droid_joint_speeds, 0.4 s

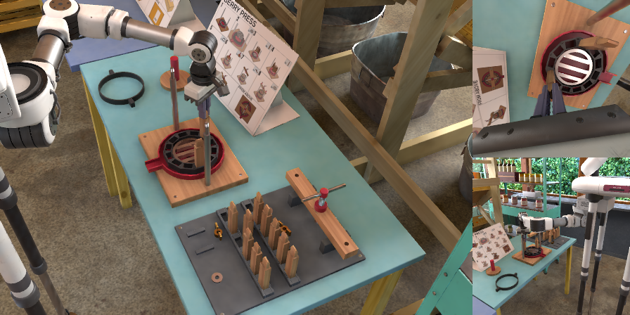R joints -71 94 95 110 88 84 21, 693 131 132, 0 0 -100, -87 -49 0, 6. Torso joints 683. Base. Camera 276 -909 1135, 31 61 -73, 91 -42 3

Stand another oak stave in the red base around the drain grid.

[0.01, -0.04, 0.05, -0.02, 0.05, -0.03, 0.00, 1.00, -0.001, 0.000, 0.000, 0.000]
